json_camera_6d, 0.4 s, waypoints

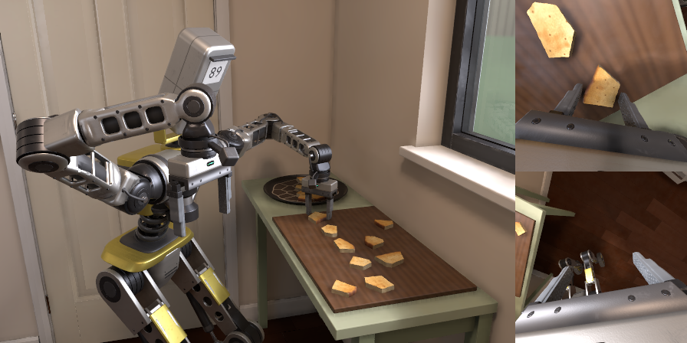R -99 83 835, 2 95 31, -58 26 -77, 110. L 207 141 1559, 2 95 30, -81 -16 56, 66. Base. Camera 650, -2 -95 -31
{"right": {"position": [-0.099, 0.083, 0.835], "rotation": [0.813, 0.167, -0.558, -0.582, 0.260, -0.770], "gripper": 0.110}, "left": {"position": [0.207, 0.141, 1.559], "rotation": [-0.586, 0.259, -0.768, -0.810, -0.162, 0.564], "gripper": 0.066}, "base": [0.000, 0.000, 0.000]}

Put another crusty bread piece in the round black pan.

{"right": {"position": [-0.099, 0.083, 0.835], "rotation": [0.813, 0.167, -0.558, -0.582, 0.260, -0.771], "gripper": 0.110}, "left": {"position": [0.207, 0.141, 1.560], "rotation": [-0.586, 0.259, -0.768, -0.810, -0.163, 0.563], "gripper": 0.052}, "base": [0.000, 0.000, 0.000]}
